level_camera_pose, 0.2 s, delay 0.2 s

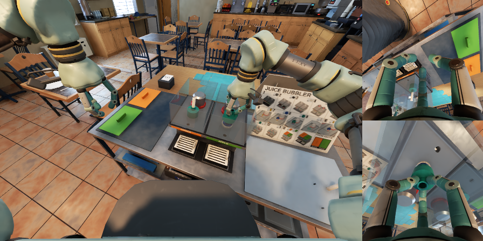R 222 347 393, 0 100 0, -96 0 28, 19, tips 0 -17 147, 15 9 146, -16 9 146. L -253 252 301, 0 100 1, -93 0 37, 30, tips 0 23 147, 20 -11 147, -20 -12 147. Base. Camera 616, 0 72 69, 100 0 0
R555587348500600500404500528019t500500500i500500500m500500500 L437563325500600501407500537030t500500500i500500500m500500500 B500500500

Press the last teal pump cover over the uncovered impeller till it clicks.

R555590348502600499404502528003t500508497i491495496m509494496
